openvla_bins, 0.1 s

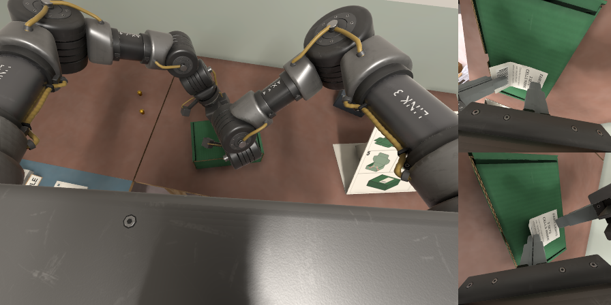R 17 -34 719, -7 -14 99, -10 -98 -14, 0. L -7 -102 743, 39 47 79, -12 -83 55, 0. Base. Camera 742, 0 -41 -91

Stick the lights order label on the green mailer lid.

128 128 128 128 128 128 0 128 130 133 128 128 128 0 128 128 128
